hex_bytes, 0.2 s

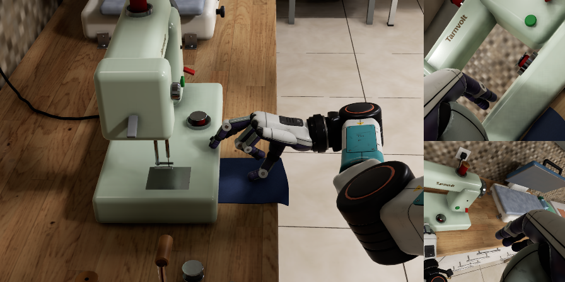R 256 243 855, 0 100 0, -65 0 76, 93, tips 15 -10 122, 21 103 119, 4 105 123, -13 105 119, -28 101 98. L 21 659 900, -71 69 -12, 70 69 -17, 78, tips 15 -3 122, 23 -96 121, 6 -95 123, -9 -31 78, -18 -32 70. Camera 704, -2 57 82, 100 3 0

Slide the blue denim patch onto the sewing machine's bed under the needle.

8008008008008008000008008008008008008008008008008008008008008008008438767947F380080975E80D6D17EA7FA89480F8018937FA80480C7DA80E80B7CE
